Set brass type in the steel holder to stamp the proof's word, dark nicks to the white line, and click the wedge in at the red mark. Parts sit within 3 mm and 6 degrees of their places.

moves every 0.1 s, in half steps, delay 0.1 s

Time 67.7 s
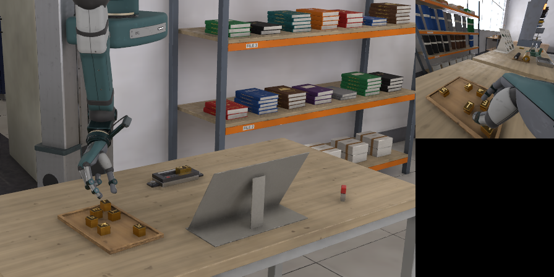C517 R439657636547579460435499424018t515524624i515570626m506543574e431534653

hold
hold
R497500500
hold
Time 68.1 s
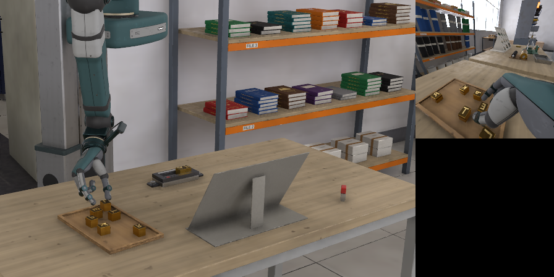C517 R437659634546578457432500426018t515524624i515570626m506543574e429536654

hold
R493504493
R487508487501502501500
R487516487
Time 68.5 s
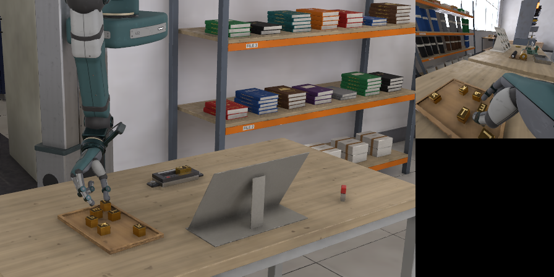C517 R436660633546578457432500427018t515524624i515570626m506543574e428536654

R494522492501500501500
R497524497
R499520499
hold
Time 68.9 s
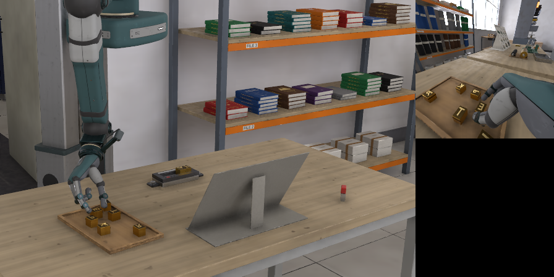C517 R435664631545579457431500427018t515524624i515570626m506543574e427539654

hold
R500500500
hold
Rt500505500i500494500
hold
Ri500494499
